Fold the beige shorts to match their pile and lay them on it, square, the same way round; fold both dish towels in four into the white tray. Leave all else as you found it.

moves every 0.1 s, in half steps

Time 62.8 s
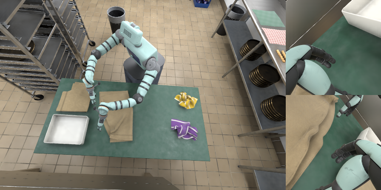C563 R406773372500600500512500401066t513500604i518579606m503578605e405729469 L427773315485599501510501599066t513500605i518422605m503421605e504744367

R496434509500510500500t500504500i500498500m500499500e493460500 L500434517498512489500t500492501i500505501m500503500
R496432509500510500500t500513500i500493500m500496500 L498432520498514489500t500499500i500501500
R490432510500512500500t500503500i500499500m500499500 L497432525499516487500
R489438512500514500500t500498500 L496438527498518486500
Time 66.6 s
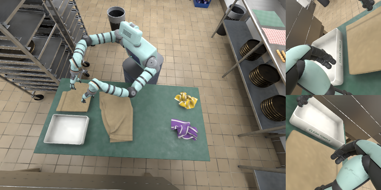C563 R376738389501600500453500412060t513503605i518576605m503575605e387705482 L405738359500600500587500549060t513497605i518425605m503424605e491731374

B511484555
B513482562
B514480569
B515479573
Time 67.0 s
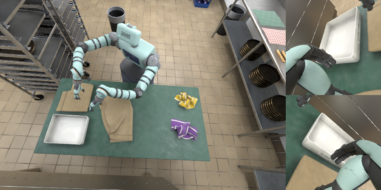C563 R390738365501600500472500404060t513503605i518576605m503575605e383705460 L425738340500600500575499566060t513497605i518425605m503424605e505731373

B515478576
B516477578
B516477578
B515478575
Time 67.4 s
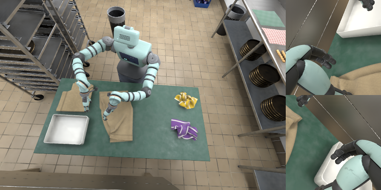C563 R409738343501600500492500400060t513503605i518576605m503575605e382705431 L448738327500600500560500580060t513497605i518425605m503424605e522731376

R502498501 B514480572
B514481567
B513482561
B511484553
